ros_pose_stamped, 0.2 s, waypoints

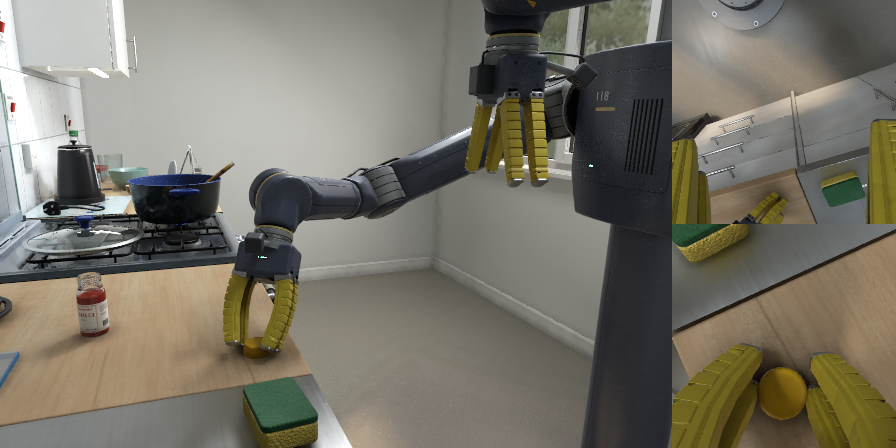R 751 16 919, 26 46 -85, 87 -49 0, 35. L 428 128 1172, 0 0 -100, 18 98 0, 110. Camera 814 691 1255, -26 -94 -22, -96 27 1
right_pose: {position: {x: 0.7510, y: 0.0157, z: 0.9188}, orientation: {x: -0.829, y: -0.486, z: -0.238, w: 0.139}}
right_gripper: {position: 0.0349}
left_pose: {position: {x: 0.4279, y: 0.1280, z: 1.1720}, orientation: {x: -0.090, y: -0.996, z: 0.001, w: 0.000}}
left_gripper: {position: 0.1101}

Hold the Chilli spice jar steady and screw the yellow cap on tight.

right_pose: {position: {x: 0.7513, y: 0.0157, z: 0.9187}, orientation: {x: -0.829, y: -0.485, z: -0.239, w: 0.140}}
right_gripper: {position: 0.0602}
